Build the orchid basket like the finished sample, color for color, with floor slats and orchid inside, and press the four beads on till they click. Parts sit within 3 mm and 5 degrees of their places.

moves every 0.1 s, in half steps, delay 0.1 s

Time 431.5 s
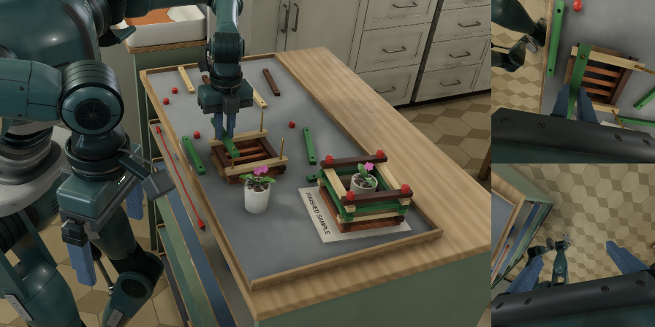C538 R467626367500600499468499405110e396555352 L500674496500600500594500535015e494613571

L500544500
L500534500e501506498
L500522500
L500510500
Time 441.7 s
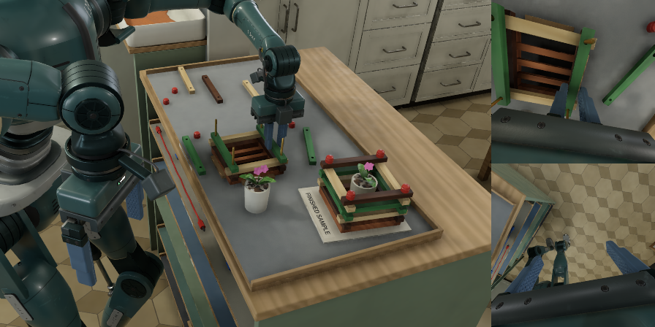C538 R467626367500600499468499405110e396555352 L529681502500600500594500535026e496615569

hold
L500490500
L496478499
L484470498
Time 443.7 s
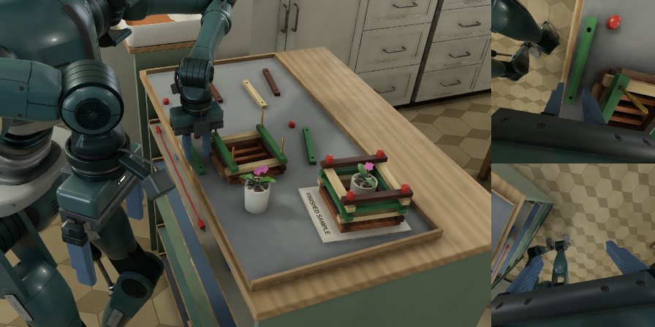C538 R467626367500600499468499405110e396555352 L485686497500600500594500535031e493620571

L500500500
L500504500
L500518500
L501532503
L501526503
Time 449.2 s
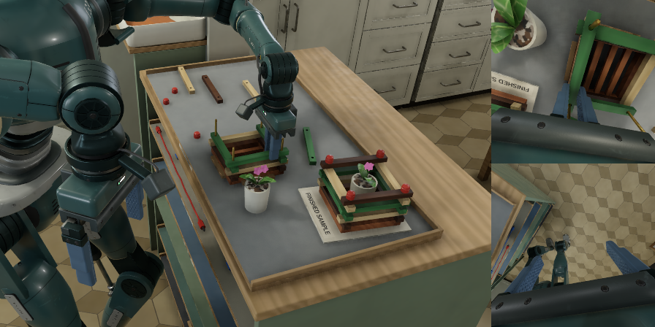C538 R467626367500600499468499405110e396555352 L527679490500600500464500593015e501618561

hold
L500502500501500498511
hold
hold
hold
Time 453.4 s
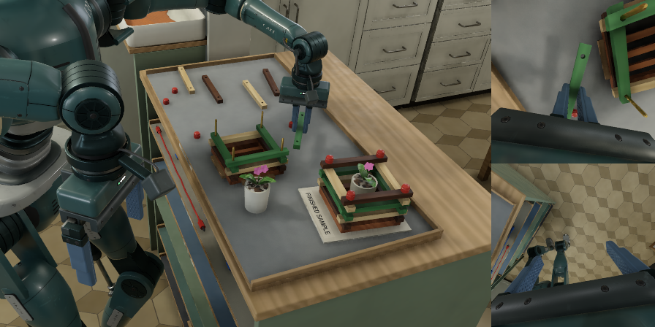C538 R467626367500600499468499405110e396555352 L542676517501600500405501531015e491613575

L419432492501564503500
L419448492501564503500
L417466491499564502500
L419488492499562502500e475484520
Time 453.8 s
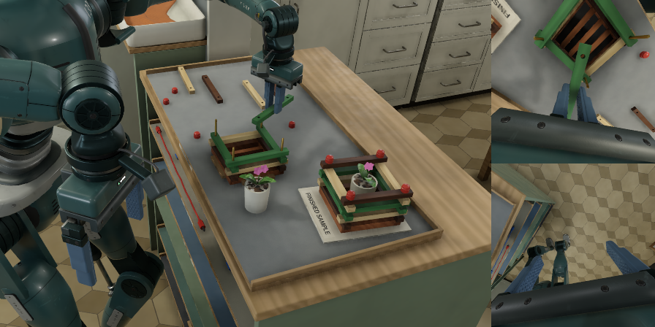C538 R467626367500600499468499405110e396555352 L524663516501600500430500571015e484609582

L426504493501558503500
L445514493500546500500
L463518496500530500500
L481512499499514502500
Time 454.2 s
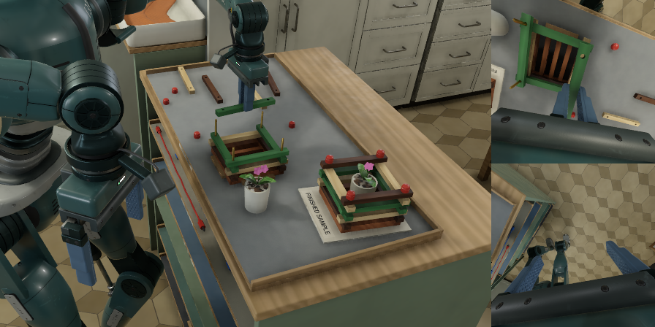C538 R467626367500600499468499405110e396555352 L510664515501600500462500592015e480608585

hold
hold
hold
L501504498
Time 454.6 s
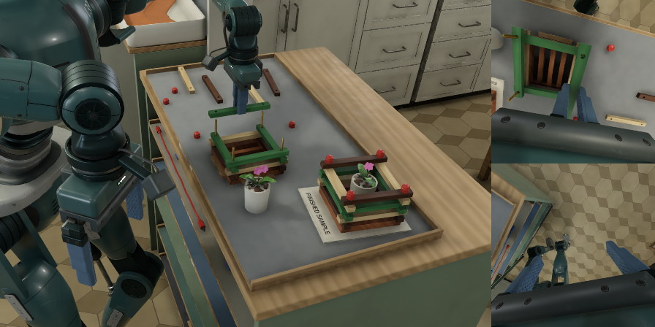C538 R467626367500600499468499405110e396555352 L509665515500600500465500594015e480608585

L503508499
L502510501
L500510500
L500512500
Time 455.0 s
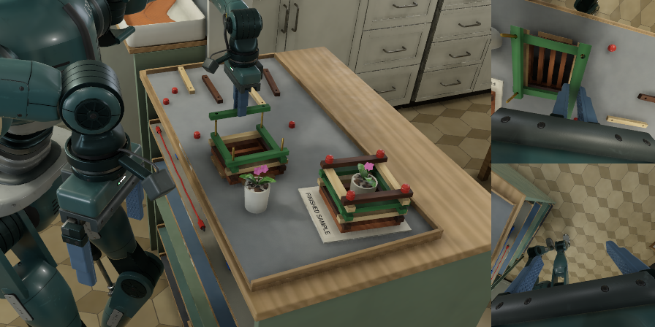C538 R467626367500600499468499405110e396555352 L509666514500600500465500594015e480608585

L500512500
L500508500
hold
hold
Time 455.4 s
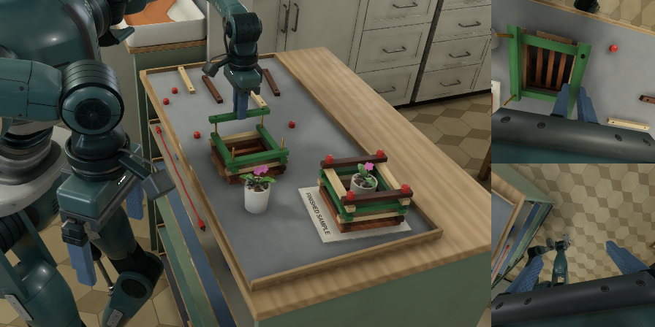C538 R467626367500600499468499405110e396555352 L509668514500600500465500594015e480609584

hold
L500518500
L502538501
L502546501
L500542500
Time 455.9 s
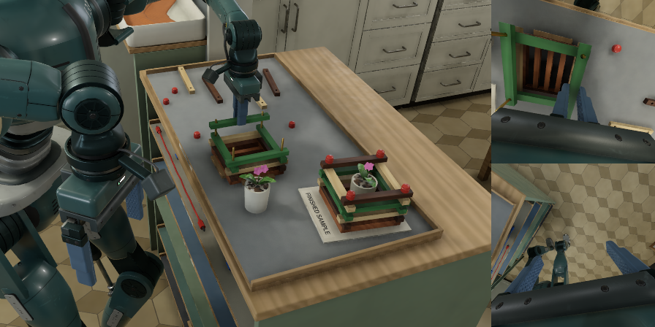C538 R467626367500600499468499405110e396555352 L509674515499600500465500594015e481610584

L500528500501500498500
L500514500
hold
hold
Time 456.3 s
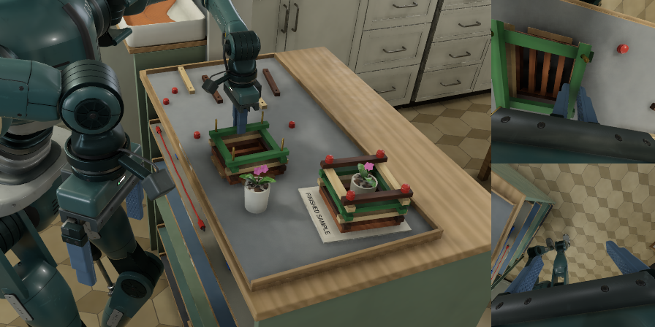C538 R467626367500600499468499405110e396555352 L509679515500600500465500594015e481612584

hold
L500500500
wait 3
L500500500500500500511
hold
hold
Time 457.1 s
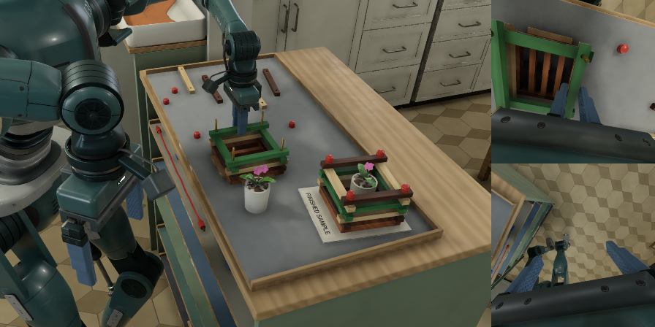C538 R467626367500600499468499405110e396555352 L509679515500600500465500594026e481612584

hold
L500498500
L500490500
L499482502
L500478504500504500500
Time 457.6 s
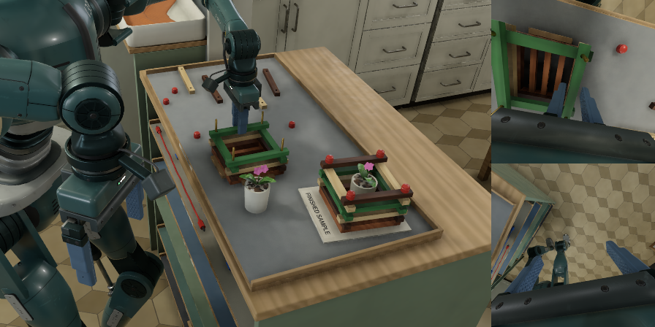C538 R467626367500600499468499405110e396555352 L509677515500600500465500594026e481611584

L502480516500512500500
L507490537500526500500
L510498562500542500500
L512500584500558500500
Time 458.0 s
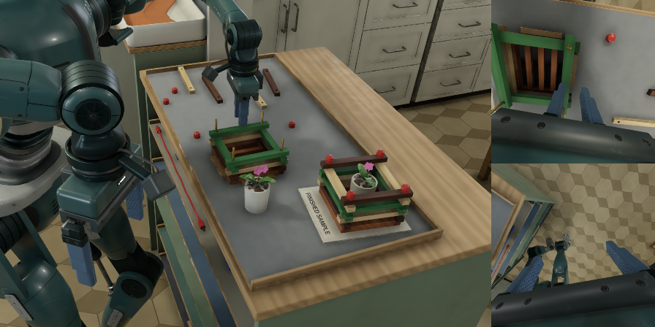C538 R467626367500600499468499405110e396555352 L510674520500600500478500598026e478609586

L515500598500568500500
L518500603502570501500
L518502603502572501505
L517506601500572500500
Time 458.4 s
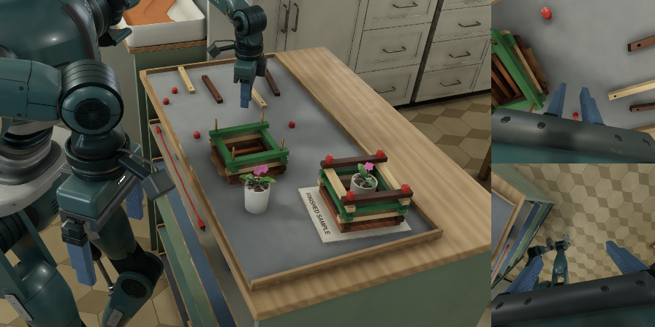C538 R467626367500600499468499405110e396555352 L514674541500600500527500596026e464603594

L517512601500572500500
L517526601502572501500
L517538599502570501500
L517544595500568500500
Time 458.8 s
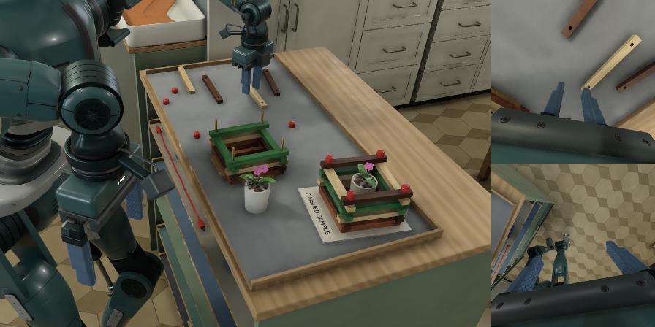C538 R467626367500600499468499405110e396555352 L518680566500600500576500565031e454599597

L514542585500560500500
L508530561500544500500
L506516534501526498500
hold
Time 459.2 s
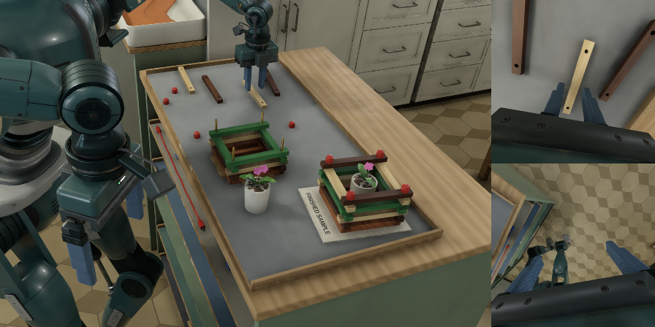C538 R467626367500600499468499405110e396555352 L520686579500600499593500536031e454598596

hold
L500500500502500501500
hold
L501500498500500500500
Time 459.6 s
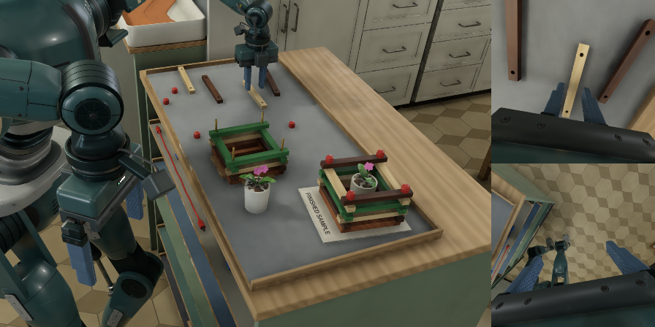C538 R467626367500600499468499405110e396555352 L520687580500600500594500535031e454599596

hold
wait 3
L500518500
L500534500
L500528500
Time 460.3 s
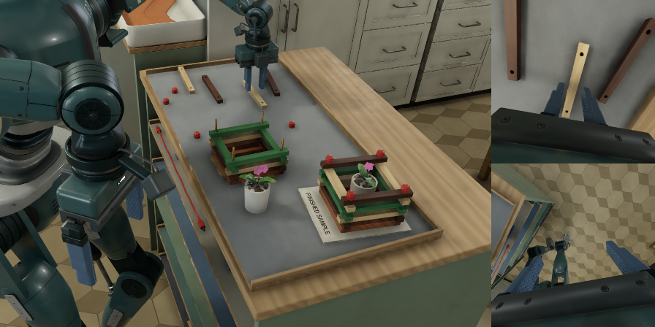C538 R467626367500600499468499405110e396555352 L520689579500600500594500535031e456599596

L500512500
L500504500
hold
hold
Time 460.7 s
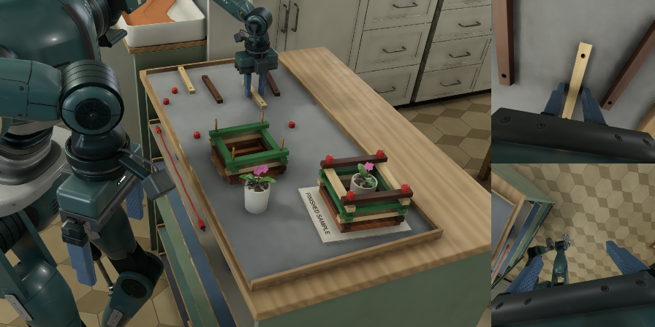C538 R467626367500600499468499405110e396555352 L520692579500600500593500535031e457600596

L500500500500500500469
hold
hold
hold
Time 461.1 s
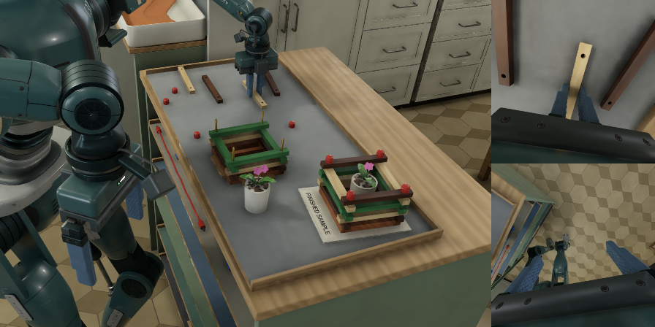C538 R467626367500600499468499405110e396555352 L520692579500600500594500535015e457600596

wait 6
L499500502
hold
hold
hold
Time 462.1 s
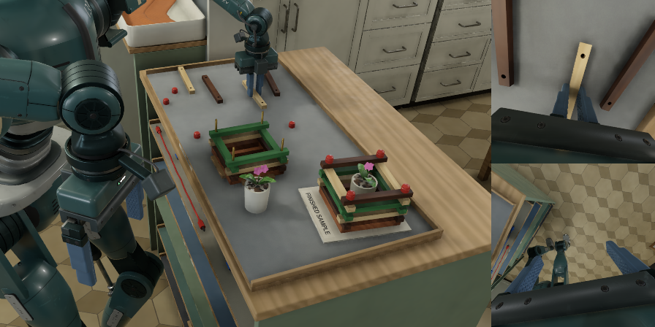C538 R467626367500600499468499405110e396555352 L520692580500600500594500535015e456600596

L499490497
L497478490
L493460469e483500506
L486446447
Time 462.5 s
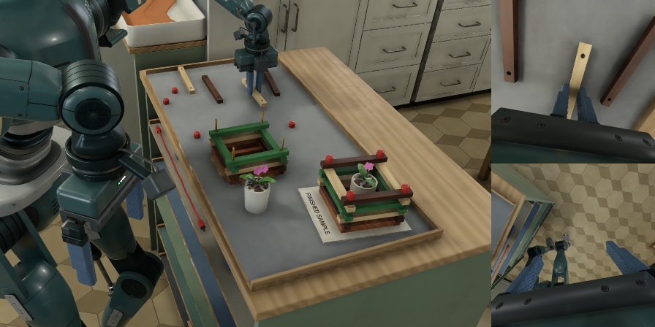C538 R467626367500600499468499405110e396555352 L520689578500600500593500535015e456599596

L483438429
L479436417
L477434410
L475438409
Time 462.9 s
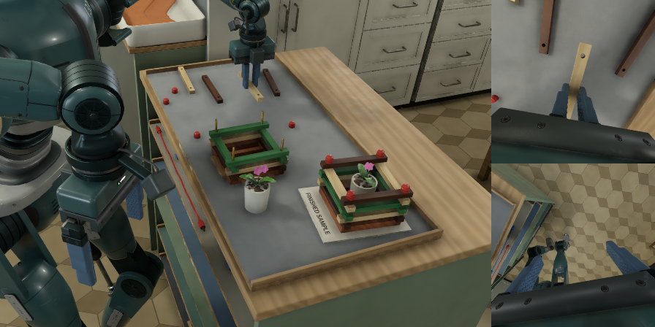C538 R467626367500600499468499405110e396555352 L515673560501600501594499535015e452598597

L478450408
L478464408
L477480410
L477494411
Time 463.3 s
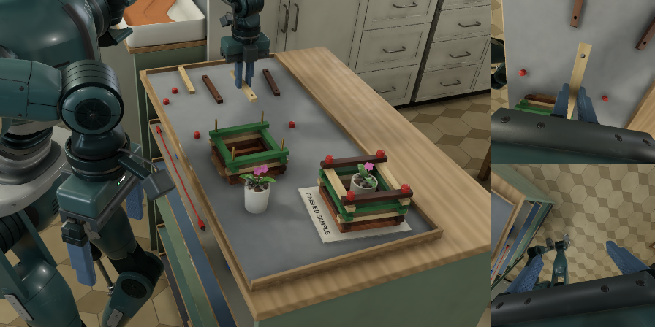C538 R467626367500600499468499405110e396555352 L510665542500600501594499535015e457600596

L477500411
L477502410
L478502408
L477500410e574526458
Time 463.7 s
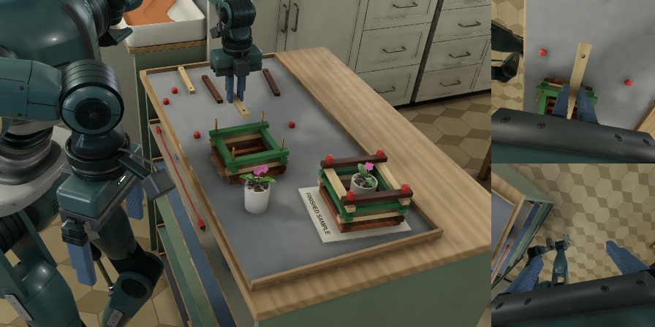C538 R467626367500600499468499405110e396555352 L505665521500600501594500535015e473607589

L477500410e577520451
L478500412e576522442
L479500417e570526435
L479500427
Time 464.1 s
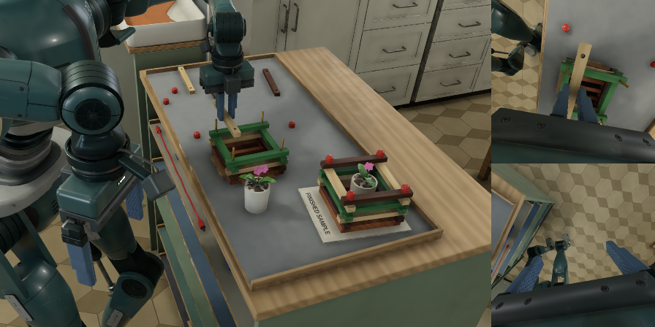C538 R467626367500600499468499405110e396555352 L500665504500600501594500535015e486611580

L485500449
L493502474
L497500490
hold
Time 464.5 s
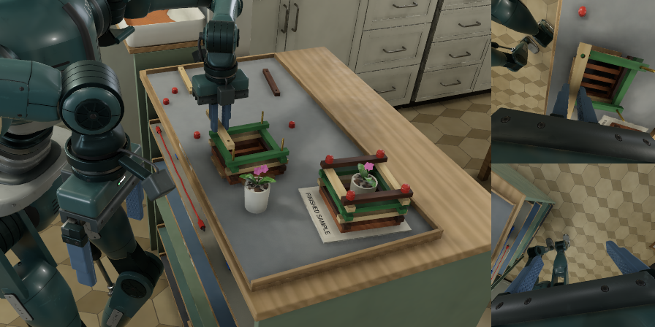C538 R467626367500600499468499405110e396555352 L497665494500600501594500535015e496614569

hold
hold
L513500505
L524502511
L518504509
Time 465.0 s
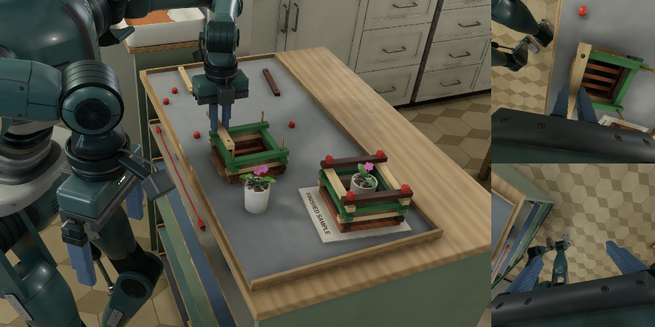C538 R467626367500600499468499405110e396555352 L499665495500600501594500535015e495614570

L505508504
L500510500500502500500
L500510500
L500512500
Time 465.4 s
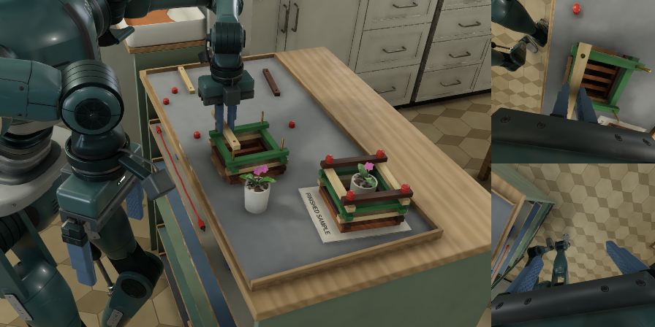C538 R467626367500600499468499405110e396555352 L500666496500600500594500535015e494615571

L500514500
hold
hold
hold
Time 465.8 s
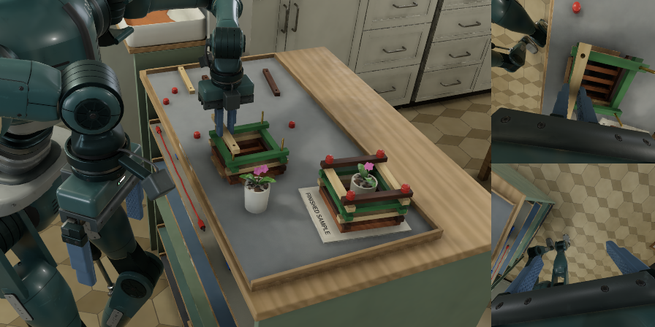C538 R467626367500600499468499405110e396555352 L500669496500600500594500535015e494615571

L500514500
L500526500
L500532500
L500530500
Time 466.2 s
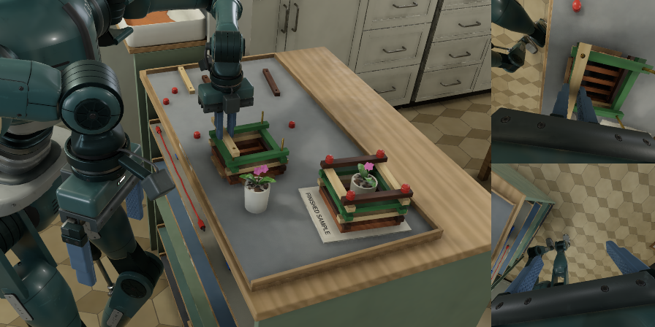C538 R467626367500600499468499405110e396555352 L500671496500600500594500535015e494616571

L500520500
L500510500
L500504500
L500504500500500500500
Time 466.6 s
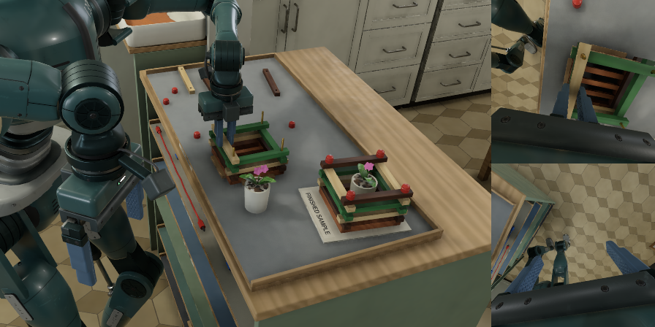C538 R467626367500600499468499405110e396555352 L500676496500600500594500535015e493618571

hold
hold
L500500500
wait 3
L500500500500500500511
hold
hold
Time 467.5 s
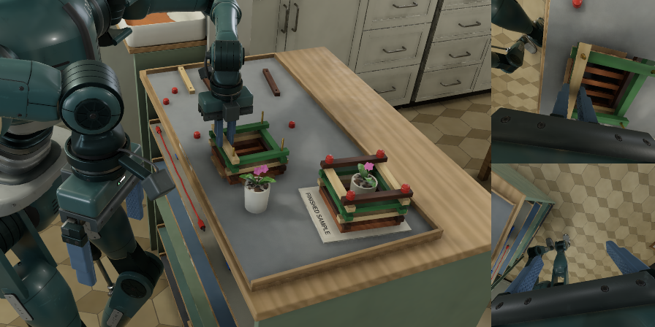C538 R467626367500600499468499405110e396555352 L500676496500600500594500535017e493618571

hold
L500498500
L500490500
L500476506
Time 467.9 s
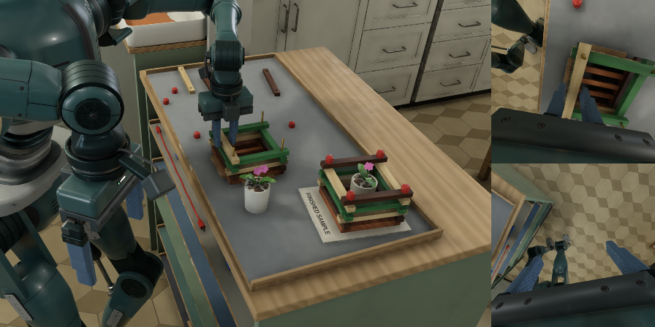C538 R467626367500600499468499405110e396555352 L500675496500600500594500535026e493618571

L504460519
L504454538
L506466567
L506480588500500500505
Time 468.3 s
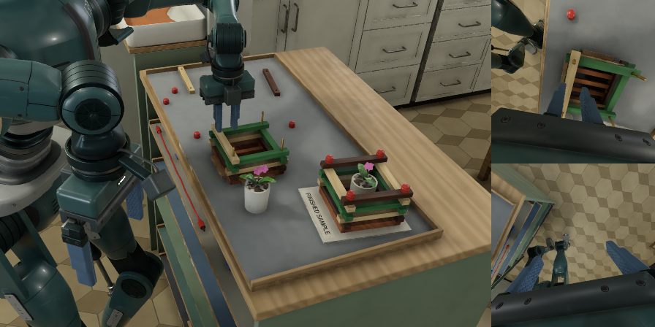C538 R467626367500600499468499405110e396555352 L501667502500600500594500534026e491614575

L502492595
L499498596500502500500
L497500595
L493500594
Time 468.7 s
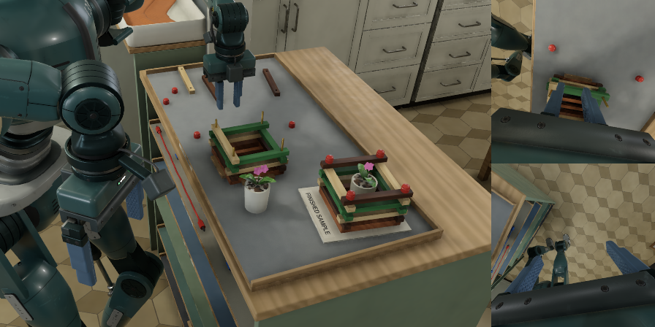C538 R467626367500600499468499405110e396555352 L502665525500600499594500534031e467604592

L488500592
L484500590502502501500
L480500589e407468518
L476500589
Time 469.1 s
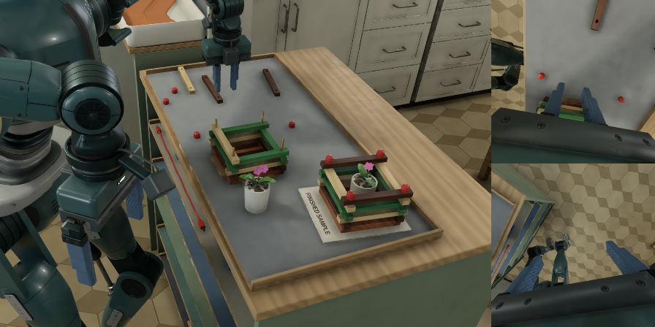C538 R467626367500600499468499405110e396555352 L499665545500600500594500533031e447596598

L472500588
L468504586500502500500
L465510585
L461522584
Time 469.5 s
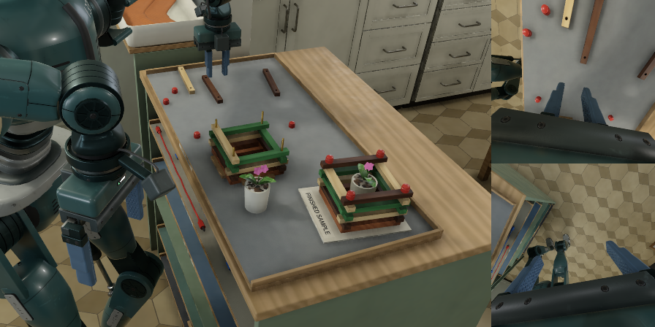C538 R467626367500600499468499405110e396555352 L493666561500600499595500532031e432590598

L457536584e440486488
L453548583502502501500e449492489
L449556581
L445556580
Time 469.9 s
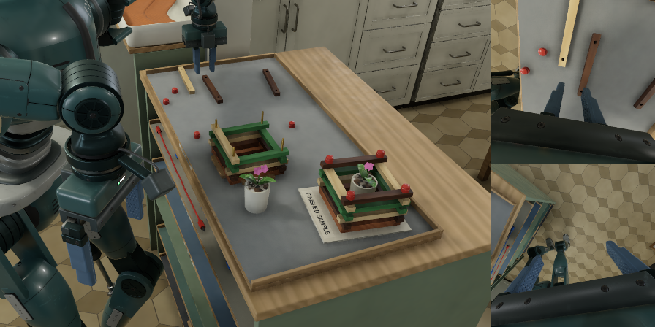C538 R467626367500600499468499405110e396555352 L484675579500600500595500531031e419586595

L442552576
L446544567e471502491
L460530547500502500500
L476516527
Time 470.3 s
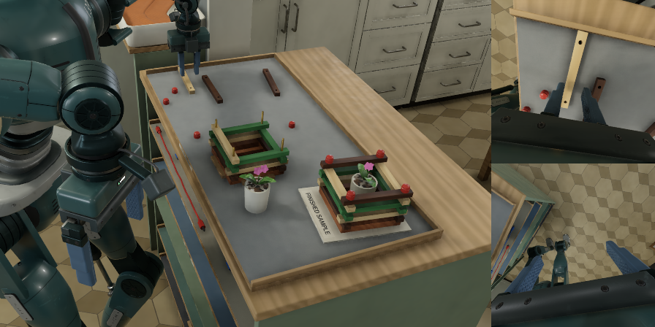C538 R467626367500600499468499405110e396555352 L471686596500600500595500531031e411586593

L491506512
hold
hold
L501518498
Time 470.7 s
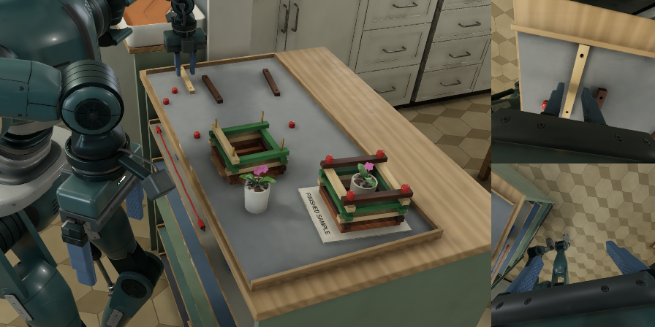C538 R467626367500600499468499405110e396555352 L470687597500600500595500531031e410586593

L503534497
L503528499
L502512501
L500502500
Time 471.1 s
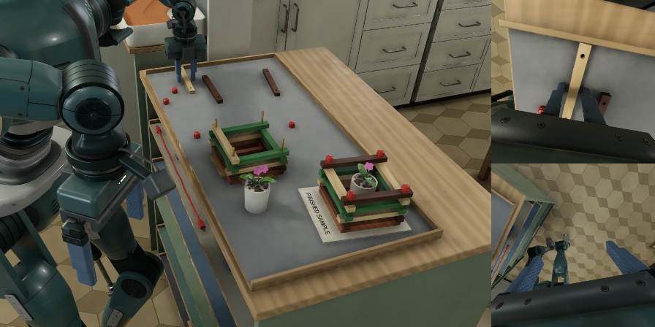C538 R468626367500600499468499405110e396555352 L471692597500600500595500530031e413587594

hold
L500500500500500500469
hold
hold
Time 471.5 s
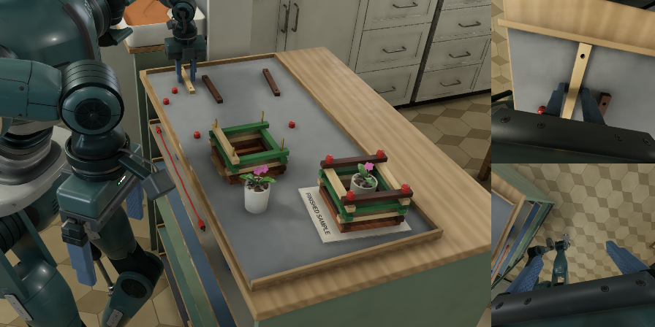C538 R467626367500600499468499405110e396555352 L471692597500600500595500531020e414587594

hold
hold
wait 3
L500490500
L501478498
